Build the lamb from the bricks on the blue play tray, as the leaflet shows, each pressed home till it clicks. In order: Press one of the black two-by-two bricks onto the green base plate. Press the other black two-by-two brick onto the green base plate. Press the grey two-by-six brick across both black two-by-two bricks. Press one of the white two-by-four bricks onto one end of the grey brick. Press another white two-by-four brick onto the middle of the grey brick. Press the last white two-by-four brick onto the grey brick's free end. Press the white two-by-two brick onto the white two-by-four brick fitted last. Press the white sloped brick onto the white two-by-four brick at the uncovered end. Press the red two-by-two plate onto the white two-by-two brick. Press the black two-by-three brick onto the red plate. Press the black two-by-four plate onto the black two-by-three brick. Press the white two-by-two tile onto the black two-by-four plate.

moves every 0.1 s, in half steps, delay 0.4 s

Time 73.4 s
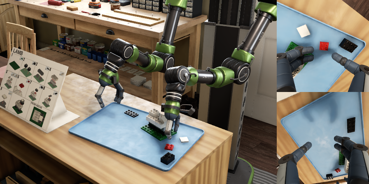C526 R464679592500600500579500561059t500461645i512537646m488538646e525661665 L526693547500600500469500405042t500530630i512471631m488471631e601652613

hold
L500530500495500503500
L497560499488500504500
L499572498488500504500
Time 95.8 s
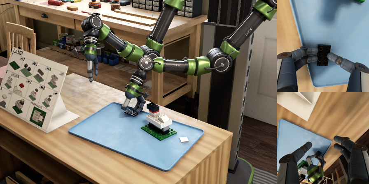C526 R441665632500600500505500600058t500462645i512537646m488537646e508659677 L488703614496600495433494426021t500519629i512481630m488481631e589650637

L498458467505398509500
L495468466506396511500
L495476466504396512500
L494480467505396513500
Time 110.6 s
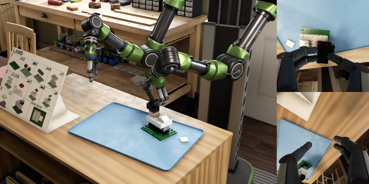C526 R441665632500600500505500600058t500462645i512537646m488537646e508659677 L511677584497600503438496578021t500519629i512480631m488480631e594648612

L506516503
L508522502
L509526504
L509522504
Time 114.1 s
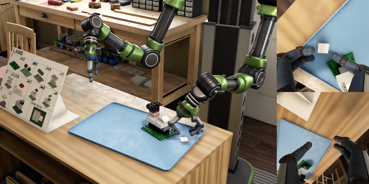C526 R441665632500600500505500600058t500462645i512537646m488537646e508659677 L542704560494600499401494488038t500528629i512473630m488473630e623663622

Lt500495500i500505500m500504500
Lt500495500i500504500m500504500
Lt500495500i500505500m500504500
Lt500498500i500501500m500504500
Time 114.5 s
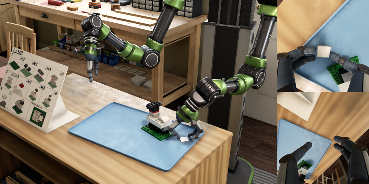C526 R441665632500600500505500600058t500462645i512537646m488537646e508659677 L542707560494600499401494488030t500524629i512477630m488477630e624663623

Lm500501500
Lt500498498i500502499m500501499
Lt500497498m500501499
Lt500496498i500503499m500502499
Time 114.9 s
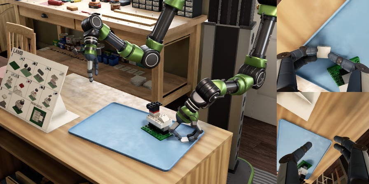C526 R442665632500600500505500600058t500462645i512537646m488537646e508659677 L542707560494600499401494488023t500520630i512480631m488480630e624663623

L503498501t500497499
hold
L503496501
L503494501
L503490501
L503486501
L501472502
L497454504500502500500
L486426512500512500500
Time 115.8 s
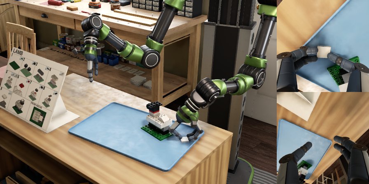C526 R441665632500600500505500600058t500462645i512537646m488537646e508659677 L542706560494600499401494488021t500519629i512481630m488481630e624663623

L475404525500524500500
L457398539500538500500
L445402550502548499500
L435414557502558499500
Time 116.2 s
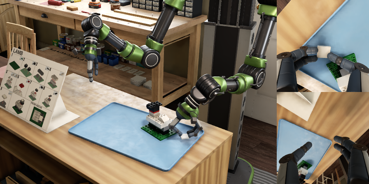C526 R441665632500600500505500600058t500462645i512537646m488537646e508659677 L541700560494600499401494489021t500519629i512481630m488481630e623663622

L429424563502564499500
L427438566500570500500
L425448567500574500500
L427462566500578500500
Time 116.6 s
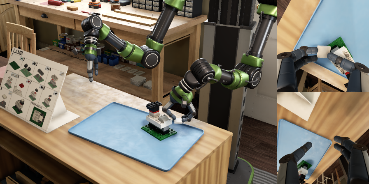C526 R441665632500600500505500600058t500462645i512537646m488537646e508659677 L532684568495600500401495514021t500519629i512481630m488481630e614659617

L431474562502578499500
L449490548503566501500
L469502530503550501500
L488506516
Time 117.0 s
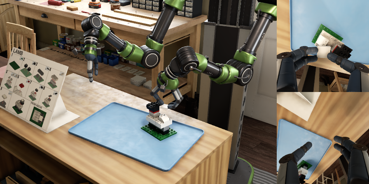C526 R441665632500600500505500600058t500462645i512537646m488537646e508659677 L520675578496600502415495553021t500519629i512481630m488481630e602653614

L498504505501514502500
hold
hold
hold
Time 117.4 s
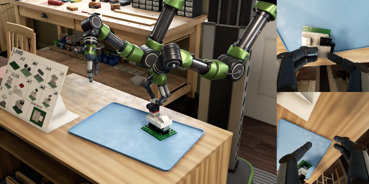C526 R441665632500600500505500600058t500462645i512537646m488537646e508659677 L512674585497600504437495578021t500519629i512481630m488481630e595648612

L503504501499498503500
L503510501499496503500
L503512501499496503500m500502500
L503508501
L503508501
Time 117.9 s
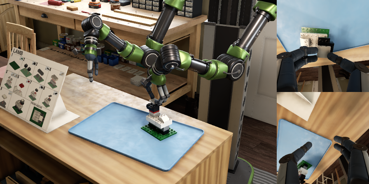C526 R441665632500600500505500600058t500462645i512537646m488537646e508659677 L512675585497600504438495579021t500519629i512481630m488481630e595648612

L503510501
L504514503t500496498i500503499m500503499
L506516503
L506524503
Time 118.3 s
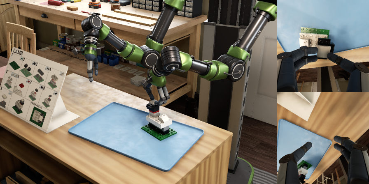C526 R441665632500600500505500600058t500462645i512537646m488537646e508659677 L512676585495600504437494578021t500519629i512481630m488481630e596649612

L509530504
L509530504
L509530504t500497500m500502500
hold
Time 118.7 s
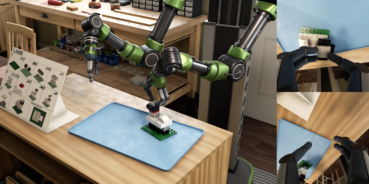C526 R442665632500600500505500600058t500462645i512537646m488537646e508658677 L512677585494600503437494577021t500519628i512481630m488481629e596649613

hold
L505506502499500498500
L503488501500500500500
L503484501
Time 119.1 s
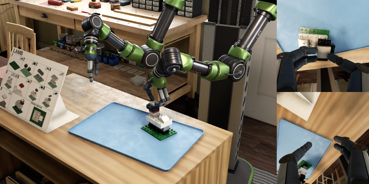C526 R442665632500600500505500600058t500462645i512537646m488537646e508658677 L512678585494600504437493577021t500519627i512480629m488480629e596649613

hold
hold
hold
Lt500496498i500503499m500503499
hold
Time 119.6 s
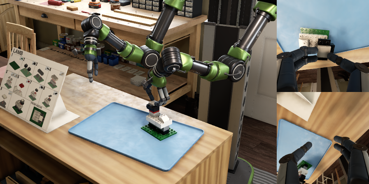C526 R441665632500600500505500600058t500462645i512537646m488537646e508659677 L512676585494600504437493577021t500519629i512481630m488481630e596649613

Lt500495498i500504499m500504499
L503500501499498498500
L504502503500498496500
L504504503i500504498
L504506503
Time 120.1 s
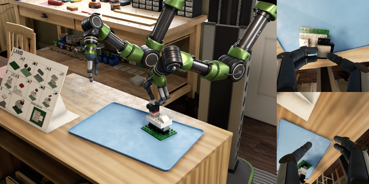C526 R441665632500600500505500600058t500462645i512537646m488537646e508659677 L512676585494600504437493577021t500519629i512481630m488481630e596649613

L504508503
L504510503
L505514502
L506520503
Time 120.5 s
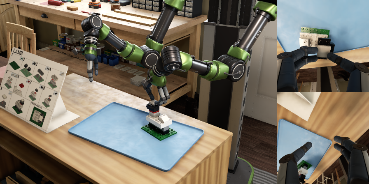C526 R441665632500600500505500600058t500462645i512537646m488537646e508659677 L512676585496600504436495577021t500519629i512481631m488481630e596649613

L508526502
L509526504
L509524504
L509524504
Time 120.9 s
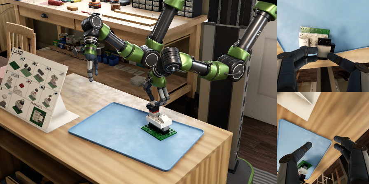C526 R442665632500600500505500600058t500462645i512537646m488537646e508659677 L512678585495600503436494577021t500519629i512481630m488481630e596649613

hold
hold
L505512502500500500500t500497500i500502500m500502501
L503502501t500500501i500500501m500501500
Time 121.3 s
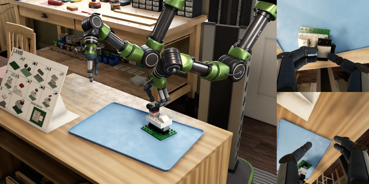C526 R442665632500600500505500600058t500462645i512537646m488537646e508658677 L512678585495600503436494577021t500519628i512481629m488481628e597650613

L501500502t500502500i500498500m500499500
L501496502t500503500i500497500m500497500
L503480501t500505500i500495500m500495500
L507460501498498501500t500509501i500492501m500492501
L529434498497490499500
L556422495499480498500t500505501m500496501
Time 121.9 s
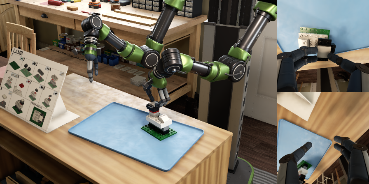C526 R441665632500600500505500600058t500462645i512537646m488537646e508659677 L512679585495600503436494577023t500520628i512480629m488480629e597650613

L584424491500470496500t500510507i500490506m500490507
L603436488499464494500t500509508i500492507m500493507
L614454489499458494500t500509507i500492507m500492507
L616468488498454492500i500495504m500495504
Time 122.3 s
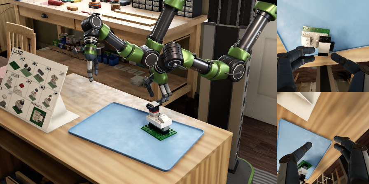C526 R441665632500600500505500600058t500462645i512537646m488537646e508659677 L517668584495600502431495572039t500529629i512472631m488473630e597650613

L595486490499458494500
L565498495497466495500
L535504497498480496500
hold
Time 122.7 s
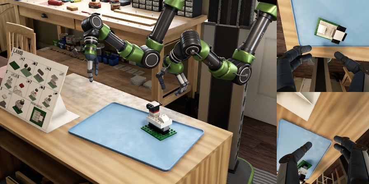C526 R442665632500600500505500600058t500462645i512537646m488537646e508659677 L533661583497600501418497557058t500539637i512463638m488464638e606655614

hold
hold
hold
hold
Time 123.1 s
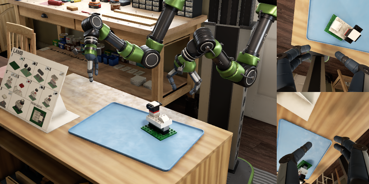C526 R441665632500600500505500600058t500462645i512537646m488537646e508659677 L541661582499600500410500544061t500539637i512462639m488462639e611658617

hold
hold
hold
hold
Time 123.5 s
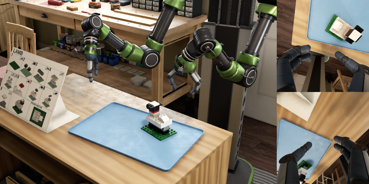C526 R441665632500600500505500600058t500462645i512537646m488537646e508659677 L541661582500600500410500544061t500539637i512462639m488462639e611658617

hold
hold
hold
hold
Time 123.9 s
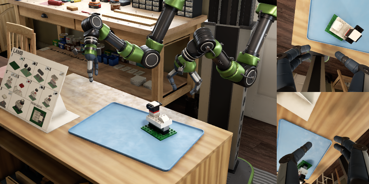C526 R441665632500600500505500600058t500462645i512537646m488537646e508659677 L541661582500600500410500544061t500539637i512462639m488462639e611658617

done
